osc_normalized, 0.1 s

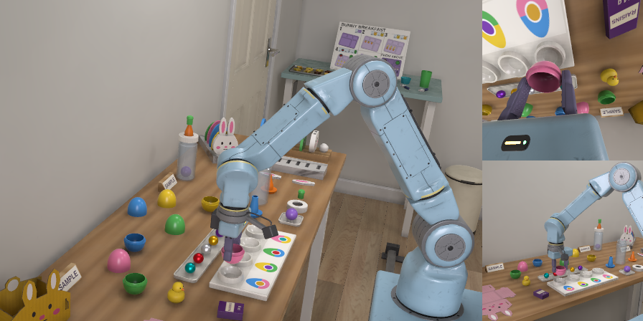R 502 196 82, 0 0 -100, 3 100 0, 51. Base. Camera 210 1391 750, 22 -91 -34, -96 -27 10

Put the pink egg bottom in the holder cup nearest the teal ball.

[-0.002, 0.003, -0.025, 0.000, 0.000, 0.000, -0.42, 0.000, 0.000, 0.000]
